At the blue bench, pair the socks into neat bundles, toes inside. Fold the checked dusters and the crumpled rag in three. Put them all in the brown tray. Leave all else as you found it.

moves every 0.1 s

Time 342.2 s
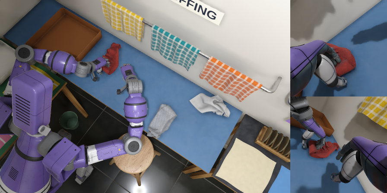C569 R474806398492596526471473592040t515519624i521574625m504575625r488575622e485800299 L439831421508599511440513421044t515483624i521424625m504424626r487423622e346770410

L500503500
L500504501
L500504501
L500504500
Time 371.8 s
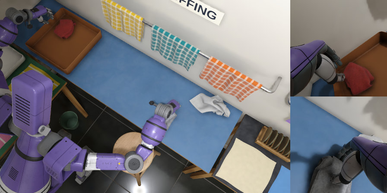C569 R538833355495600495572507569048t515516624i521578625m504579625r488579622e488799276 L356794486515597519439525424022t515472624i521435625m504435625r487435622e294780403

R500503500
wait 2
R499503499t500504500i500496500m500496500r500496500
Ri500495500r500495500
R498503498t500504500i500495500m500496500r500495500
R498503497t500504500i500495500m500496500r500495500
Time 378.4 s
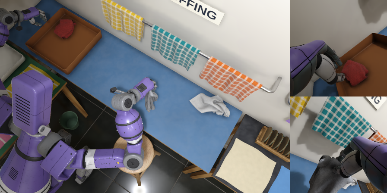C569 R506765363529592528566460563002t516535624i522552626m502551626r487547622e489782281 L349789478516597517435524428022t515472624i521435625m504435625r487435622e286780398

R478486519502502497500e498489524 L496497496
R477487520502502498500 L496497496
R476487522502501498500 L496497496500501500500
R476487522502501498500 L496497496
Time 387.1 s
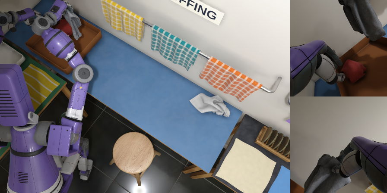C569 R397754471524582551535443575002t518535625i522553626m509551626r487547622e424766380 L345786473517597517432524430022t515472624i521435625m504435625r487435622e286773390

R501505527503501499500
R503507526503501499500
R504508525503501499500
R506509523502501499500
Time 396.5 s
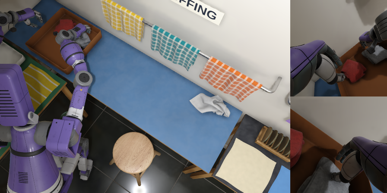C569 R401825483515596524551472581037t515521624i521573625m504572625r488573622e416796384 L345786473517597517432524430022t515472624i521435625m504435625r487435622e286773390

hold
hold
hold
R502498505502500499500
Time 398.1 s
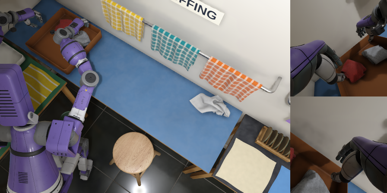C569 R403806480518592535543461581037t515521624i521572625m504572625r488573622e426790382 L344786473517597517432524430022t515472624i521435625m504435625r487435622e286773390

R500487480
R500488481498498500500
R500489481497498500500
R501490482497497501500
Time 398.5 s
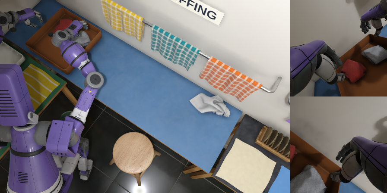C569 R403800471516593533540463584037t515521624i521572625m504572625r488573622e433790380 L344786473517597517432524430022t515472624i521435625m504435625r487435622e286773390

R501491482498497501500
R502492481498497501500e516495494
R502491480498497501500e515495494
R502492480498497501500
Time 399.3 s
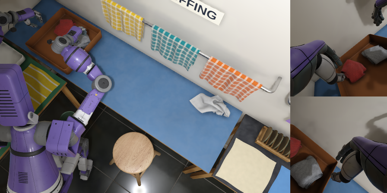C569 R404794455511595530535468588037t515521624i521572625m504572625r488573622e444789376 L345786473517597517432524430022t515472624i521435625m504435625r487435622e286773390

R501498489
R501500493499499500500
hold
hold
hold
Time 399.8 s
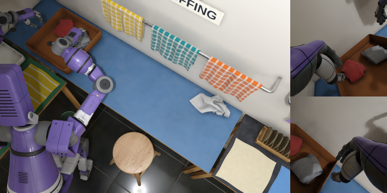C569 R405794453511595529533469589037t515521624i521572625m504572625r488573622e445789375 L345786473517597517432524430022t515472624i521435625m504435625r487435622e286773390

hold
B500500499
B500500492
B500500477
B500500460
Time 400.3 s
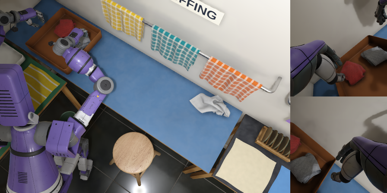C569 R407794452511595529535469589037t515521624i521572625m504572625r488573622e448789372 L347786473517597517431524431022t515472624i521435625m504435625r487435622e289773391

B500500444
B500500434
B500500428
B500500428
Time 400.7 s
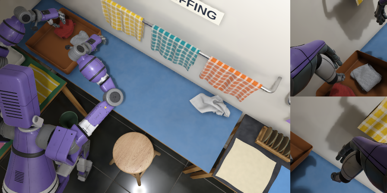C569 R438794440516595526551469580037t515521624i521572625m504572625r488573622e462789355 L383786472520597513420524446022t515472624i521435625m504435625r487435622e309773402

B500500431
B500500439
B500500449
B500500465
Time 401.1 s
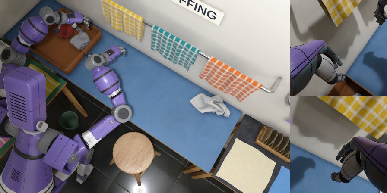C569 R464794422521595523564469570037t515521624i521572625m504572625r488573622e472789335 L416786464522597510411524461022t515472624i521435625m504435625r487435622e330773408

B500500482
hold
hold
hold
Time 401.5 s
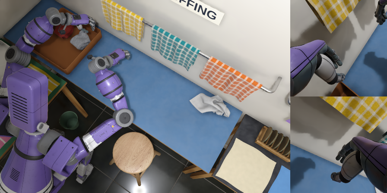C569 R468794419521595522566469568037t515521624i521572625m504572625r488573622e474789331 L421786462522597509410524464022t515472624i521435625m504435625r487435622e334773409

hold
R501499497502499498500t500499500i500501500m500502500r500502500 L501499496502498498500t500501500i500498500m500498500r500498500
R502497494504499496500t500493500i500507500m500507500r500508500 L502498490504495495500t500507500i500493500m500493500r500493500
R503495490507498494500t500488500i500513500m500513500r500513500 L503498483506493491500t501512500i500487500m500488500r500489500
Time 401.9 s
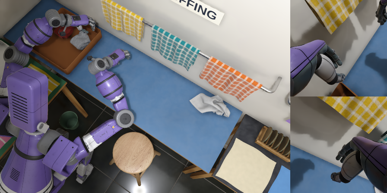C569 R468794418524594525565465568040t515519624i521574625m504575625r488575622e475789329 L422785460525596513412528461026t514473624i521433625m504433625r487432622e330774409

R503494489508497493500t500483500i500516500m500516500r500515500 L504497479506492489500t501516500i500484500m500484500r500484500
R503493488509497492500t500482500i500517500m500517500r500517500 L504497478507491488500t500518500i500483500m500483500r500483500
R504492488509497492500t500483500i500513500m500516500r500515500 L505495479507490488500t500518500i500482500m500482500r500483500
R504491489509497492500i500510500r500511500 L505495480507491488500t500519500i500483500m500482500r500484500
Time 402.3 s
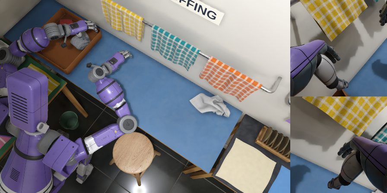C569 R470790414532587538558450565082t515498625i521595626m504595626r488596622e479792322 L424783452537589526423545454067t515494624i521412626m504412625r487412622e319777409

R504490490509497492500 L506494480507491488500r500488500
R503490491508497493500 L505495481507491488500i500494500r500492500
R503489491509498493500 L505494483507491488500
R502488491510498492500 L505493485508491489500e502510501
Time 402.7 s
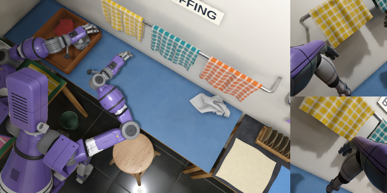C569 R472786410540577549549437560092t515493624i521600626m504600625r488601622e482794315 L426780445548578540439562451092t515507624i521400626m504400625r487399622e316781410

R502488492510497491500 L506492485510491489500e506509501
R503487492511497491500 L506492485511491490500
R503486493511498492500 L506492486511492490500
R502485493512498492500e505502485 L506490486511492490500
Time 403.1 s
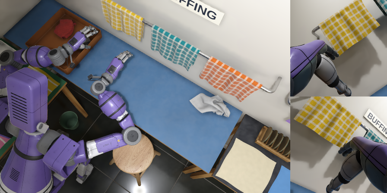C569 R473780407547563562538423550092t515493624i521600626m504600625r488601622e485795308 L429777439552563557456577455093t515507624i521400626m504400625r487399622e320786410

R502484494512498492500 L505489488511491490500
R502484494511498492500 L505490489510492491500
R502485495510498493500 L505491491509493492500
R501488497508498494500 L504493494508494494500
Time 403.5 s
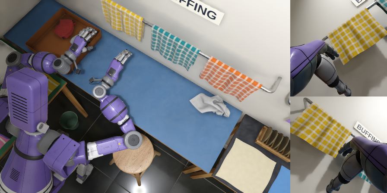C569 R474772405551547572528412538092t515493624i521600626m504600625r488601622e486796303 L431772435553547571471588462093t515507624i521400626m504400625r487399622e327790410

R501491498506498495500 L503494495506495495500
R501495499 L502496497
R500498499
hold
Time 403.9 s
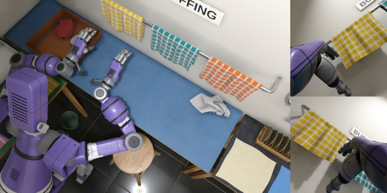C569 R474770405551541575523409534092t515493624i521600626m504600625r488601622e486797302 L431770434552541575477591466093t515507624i521400626m504400625r487399622e330791410

hold
R501499503503500498500 L502500502503500498500
R502497505506500496500 L503499504506500496500e501503500
R504496509509500494500 L506498507509500494500e502506500
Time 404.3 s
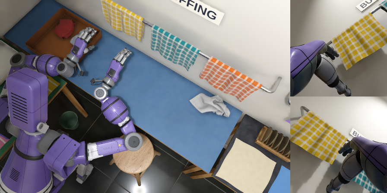C569 R474769406553537577521407531092t515493624i521600626m504600625r488601622e486798302 L432769435553537577479593469093t515507624i521400626m504400625r487399622e330792410

R505494511512500493500 L508496509512500492500e505509499
R506494513513500492500 L510497511513500492500
R507494514513500491500e496509508 L510497512513500492500
R508495515513500491500 L511497513512500492500
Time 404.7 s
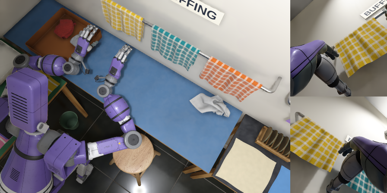C569 R477766411556517581510401514092t515493624i521600626m504600625r488601622e485802305 L436767439555517582490599486092t515507624i521400626m504400625r487399622e333796410

R509494516513500492500 L512496514512501491500
R510495517512500492500 L513496516513501491500
R511495518512500491500 L513496517513500491500
R512495519513500491500 L513497518513500492500e521502496
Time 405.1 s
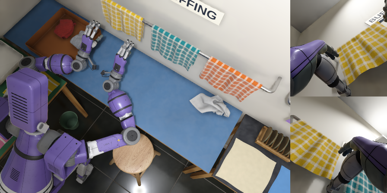C569 R480763417557499582499400499092t515493624i521600626m504600625r488601622e482806310 L440765445557498582501600502092t515507624i521400626m504400625r487399622e339801408

R512496520513500492500 L514496519513500492500
R512496519512500492500 L513495519511500492500
R513497518510500493500 L513497519510500493500
R511497515508500494500e492495519 L510497516508500494500
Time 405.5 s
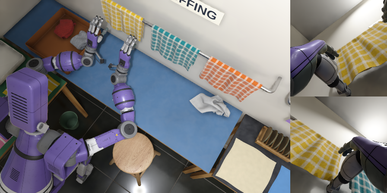C569 R486760426555476580487403480092t515493624i521600626m504600625r488601622e477808319 L447762453555476580513597520092t515507624i521400626m504400625r487399622e350800406

R508497512506500496500 L508497512506500496500
R504498507504500498500 L504498506503500498500
hold
L500500501
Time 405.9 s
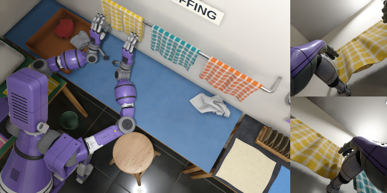C569 R488759429554469578483405474092t515493624i521600626m504600625r488601622e475807324 L449761457554469578517595526092t515507624i521400626m504400625r487399622e355799404

hold
hold
R502500502 L502500502
R504499505500500499500 L503499505501500499500
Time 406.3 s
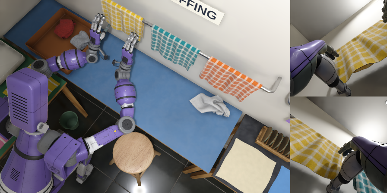C569 R488759429554469578483405474092t515493624i521600626m504600625r488601622e475807324 L449761457554469578517595526092t515507624i521400626m504400625r487399622e356799404

R506498508 L505498507
R506497508501500499500 L506497509501500499500
R504495507501500499500 L505496507501500499500
R503494504501500499500 L503495504501500499500
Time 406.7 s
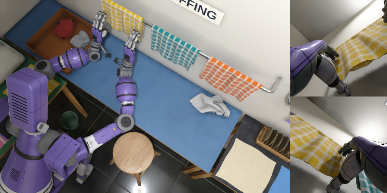C569 R491758432554467578481406473092t515493624i521600626m504600625r488601622e474805327 L451760460554467578519594527092t515507624i521400626m504400625r487399622e361798402

R501493502501500499500 L502494502501500499500
R501493501 L501493502
R501494501 L501493501
R500494500 L500494500
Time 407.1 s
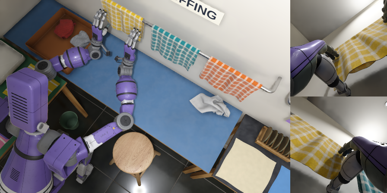C569 R491755433553466578480406472092t515493624i521600626m504600625r488601622e473804328 L452757461553466577519594528092t515507624i521400626m504400625r487399622e363796401

hold
L500499500
hold
hold
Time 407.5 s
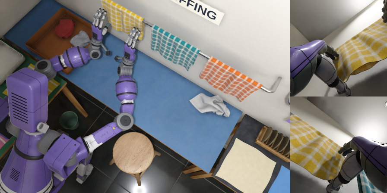C569 R491754433553466578480406472092t515493624i521600626m504600625r488601622e473803328 L452756461553466577519594528092t515507624i521400626m504400625r487399622e363796401

hold
Rt500504500i500497500m500496500r500497500 Lt500496500i500503500m500504500r500503500
R500501500t500505500i500496500m500495500r500496500 L499501500t500495500i500504500m500505500r500504500
Rt500505500i500496500m500495500 L499501499t500495500i500504500m500505500
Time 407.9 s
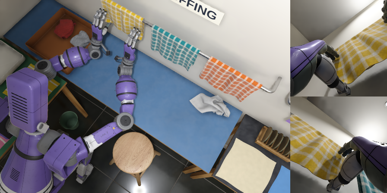C569 R491754433553466578480406472086t515496625i521597626m504597625r488598622e473803328 L452756461553466577519594528086t515504624i521403626m504403625r487401622e363796401

R500502500t500504500i500496500m500495500r500496500 L499502499t500495500i500503500m500505500r500504500
Rt500505500i500496500m500495500r500496500 Lt500495500i500504500m500505500r500504500
R500502499t500505500m500495500 Lt500495500m500505500r500504500
Rt500504500i500497500m500495500r500496500 L500501500t500495500i500503500m500505500r500504500
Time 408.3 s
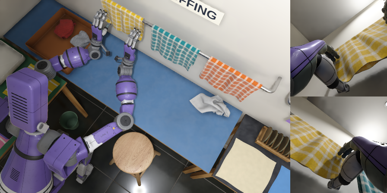C569 R491755433553466578480406472075t515502624i521592626m504591625r488594622e473804328 L452757460553466577519594528075t515498624i521407626m504409625r487406622e362796401

R499501499t500504500i500496500m500495500r500496500 Lt500495500i500503500m500505500r500504500
R499501500t500504500m500495500r500496500 L500502499t500495500i500503500m500505500r500504500
Rt500504500i500496500m500495500r500496500 L499501499t500496500i500503500m500505500r500504500
R500501500t500504500i500497500m500495500r500496500 L499501500t500496500i500503500m500505500r500504500
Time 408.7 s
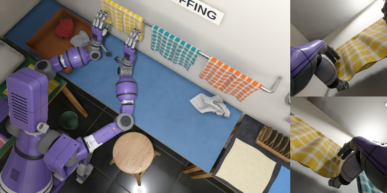C569 R491755433553466578480406472065t515506624i521588626m504585625r488589622e473804328 L451757460553466577519594528065t515492624i521411626m504415625r487411622e362797401

R500502499t500504500i500496500m500495500r500496500 L499501500t500496500i500503500m500505500r500504500
Rt500504500i500496500m500495500r500496500 Lt500496500i500504500m500505500r500505500
R500501500t500504500i500496500m500495500r500496500 L500501499t500496500m500505500r500505500
R499501500t500504500i500496500m500495500r500495500 L500501500t500496500i500504500m500505500r500505500
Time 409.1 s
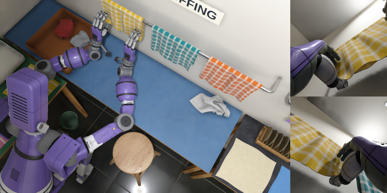C569 R491756432553466578480406472055t515511624i521583626m504579625r488584622e474804328 L451758460553466577519594528055t515488624i521415626m504421625r487417622e362797402

Rt500504500i500496500m500495500r500495500 L499501500t500496500i500504500m500505500r500505500
R500502499t500504500i500496500m500495500r500495500 L499501500t500496500i500504500m500505500r500505500
Rt500504500i500495500m500495500r500495500 L499501499t500496500i500504500m500505500r500505500
Rt500504500i500495500m500495500r500495500 L500502499t500496500i500505500m500505500r500505500
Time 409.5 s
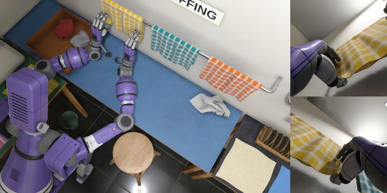C569 R491756432553466578480406472045t515516624i521578626m504573625r488578622e474805327 L451758460553466577519594528045t515483624i521419626m504427625r487423622e361797402

R499501500t500504500i500494500m500495500r500495500 Lt500496500i500505500m500505500r500506500
Rt500504500i500494500m500495500r500494500 Lt500496500i500505500m500505500r500506500
R499502499t500504500i500494500m500495500r500494500 L500501499t500496500i500506500m500505500r500506500
Rt500505500i500494500m500495500r500494500 Lt500496500i500506500m500505500r500506500
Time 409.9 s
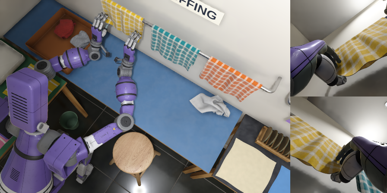C569 R490757432553466578480406472034t515520624i521571626m504567625r488571622e474805327 L451759460553466577519594528034t515479624i521426626m504434625r487430622e361798402

R500501499t500505500i500494500m500495500r500494500 L500502500t500496500i500506500m500505500r500506500
R500501500t500505500i500494500m500495500r500494500 L500502500t500495500i500506500m500505500r500506500
R500503501t500505500i500494500m500495500r500494500 L500503500t500495500i500506500m500505500r500506500
R501504501t500505500i500494500m500495500r500494500 L501503501t500495500i500506500m500505500r500506500
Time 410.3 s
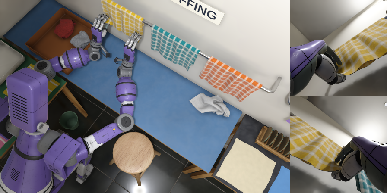C569 R491758432553466578480406472021t515526625i521564626m504560626r488564622e474805327 L451760460553466577519594528022t515473625i521433626m504440626r487437622e361798402

R501503501t500505500i500493500m500494500r500494500 L501504502t500495500i500507500m500505500r500506500
R501503501t500505500i500493500m500494500r500494500 L501504501t500495500i500507500m500505500r500506500
R500503501t500505500i500493500m500494500r500494499 L500504501t499495500i500507500m500506500r500506500
R501504501t500506500i500493500m500494500r500494499 L501503501t499495500i500507500m500506500r500506499
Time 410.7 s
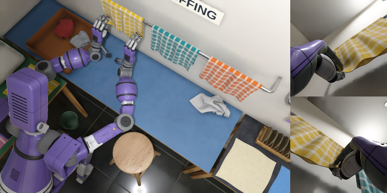C569 R491759432553466578481406472008t515532625i521556626m504553626r488556622e473806328 L451761460553466577519594528009t515468625i521442626m504446626r487445622e362799401

R501503501t500506500i500493499m500494500r500494500 L501503501t500495500i500507500m500506500r500506499
Rt500506499i500493498m500495499 Lt500494500i500507499m500506500r500506500
Rt500506499r500495500 Lt500494500i500508498
R500500500t500506500r500496500 Lt500494499
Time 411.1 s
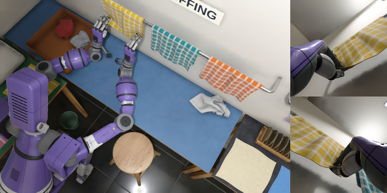C569 R491760433553466578480406472000t515537625i521550625m504548625r488550622e473806328 L451762460553466577519594528000t515464625i521449626m504452627r487452622e362799401

Ri500497499 Lt500491499
Rt501508498i500495499m500497499 Lt501488496i500506498m500504497
Rt503523490i499486494m501492496 Lt503474490i499514494m501508495
Rt505535481i497478489m501489494 Lt506462480i497521489m501512492
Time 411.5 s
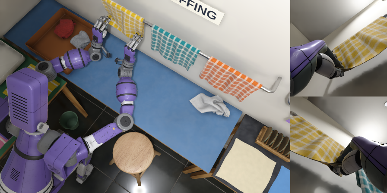C569 R491760433553466578480406472000t515538625i523549625m504547625r488547622e473806328 L451762460553466577519594528000t514461625i523451625m504451626r487453622e362799401

Rt505539478i496478488m502488493 Lt506460478i495522489m501513492
Rt505538479i494481490 Li494518490
Ri496478488 Li495520489
Rt506536480
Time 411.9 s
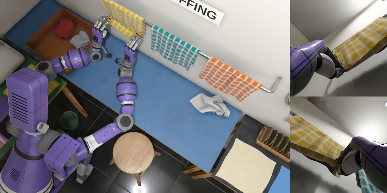C569 R491760433553466578480406472000t514542624i521548625m503547625r488547622e473806328 L451762460553466577519594528000t513459624i522452625m504451626r487453622e362799401

hold
hold
hold
R498500496498500501500 L497499496498500501500
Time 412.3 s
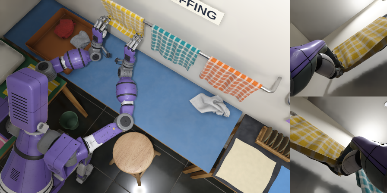C569 R491760433553466578481406472000t513542624i521549625m503547625r488547622e473806328 L451762460553466577519594528000t513459624i522452625m504451626r487453622e362799401

R495499491496500503500 L494498492496500502500
R492498486494501504500 L490495487494500504500e472500512
R489499484493500505500 L488494484493500505500e469499512
R489498483492500506500 L487493483492500506500
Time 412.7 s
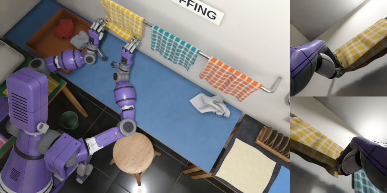C569 R487760427555477580487403481000t513542624i521549625m503547625r488547622e477808321 L447760455555477580513597519000t513459624i522452625m504451626r487453622e352799405

R489498484492500506500e510498481 L488494484492500506500
R490496484492500506500 L489493484492500506500
R490496485491500506500i497477488 L489493485491500506500i496521489
R491496486491500506500 L490493485491500506500
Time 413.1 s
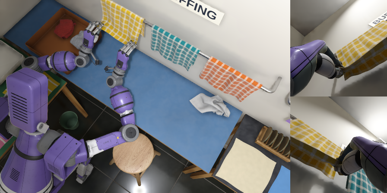C569 R484759421557490582495400492000t513542624i521549625m503547625r488547622e480807314 L443759449556490582506599508000t513459624i522452625m504451626r487453622e343799408

R491495486491500506500 L490493486491500506500
R491494486491500506500 L491493486491500506500
R491492486491500506500 L491493487492500506500e490489503
R491492487491500506500 L492493488492500506500e491486503
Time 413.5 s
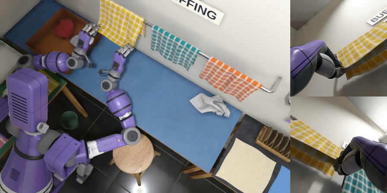C569 R480757415557507582504400506000t513542624i521548625m503547625r488547622e483803310 L439756443556507582496600495000t513458624i522452625m504451626r487453622e338796409

R492492488491500506500 L492493489491500506500e491485503
R493492490492500505500 L493493489491500505500
R494492491493500505500 L493494490492500505500
R495494493494500504500e502486498 L495495492494500504500
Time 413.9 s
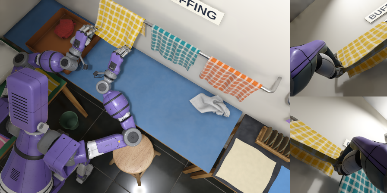C569 R477754411556520581512402517000t514542624i521548625m503547625r488547622e485798308 L436754438556521581488598483000t513458624i522452625m504451626r487453622e335791410

R496495495495500503500 L497496495496500503500
R498497497
R499500499499500501500 L500500499499500501500
R500500500 L500500500
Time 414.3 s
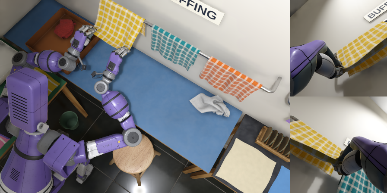C569 R476754410555524580514403520000t514542624i521549625m503547625r488547622e485795307 L435754437555524580486597480000t513458624i522452625m504451626r487453622e334789410

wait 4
L500500501
hold
hold
hold
R498497497499500501500 L497497496498500501500
